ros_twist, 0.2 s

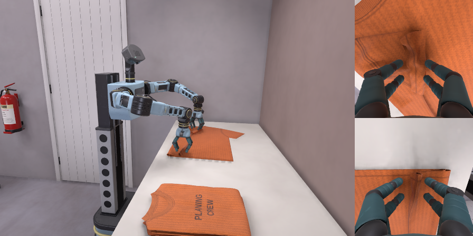R 435 -190 41, -4 0 -100, -100 0 4, 42, tips 19 -29 131, 19 29 131, -19 29 131, -19 -29 131. L 481 276 42, -3 1 -100, 88 -47 -3, 42, tips 18 29 131, 19 -29 131, -19 -29 131, -19 29 131. Base. Camera 602 -1429 544, -15 96 -24, 99 16 1

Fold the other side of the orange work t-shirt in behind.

right_twist: {linear: {x: 0.003, y: 0.000, z: -0.036}, angular: {x: -0.02, y: -0.08, z: 0.00}}
right_gripper: {position: 0.042}
right_thumb: {thumb_x: 0.000, thumb_y: 0.000, thumb_z: 0.000}
right_index: {index_x: 0.000, index_y: 0.000, index_z: 0.000}
right_middle: {middle_x: 0.000, middle_y: 0.000, middle_z: 0.000}
right_ring: {ring_x: 0.000, ring_y: 0.000, ring_z: 0.000}
left_twist: {linear: {x: -0.003, y: 0.004, z: -0.036}, angular: {x: -0.02, y: -0.05, z: 0.00}}
left_gripper: {position: 0.042}
left_thumb: {thumb_x: 0.000, thumb_y: 0.000, thumb_z: 0.000}
left_index: {index_x: 0.000, index_y: 0.000, index_z: 0.000}
left_middle: {middle_x: 0.000, middle_y: 0.000, middle_z: 0.000}
left_ring: {ring_x: 0.000, ring_y: 0.000, ring_z: 0.000}
cmd_vel: {linear: {x: 0.000, y: 0.000}, angular: {z: 0.00}}
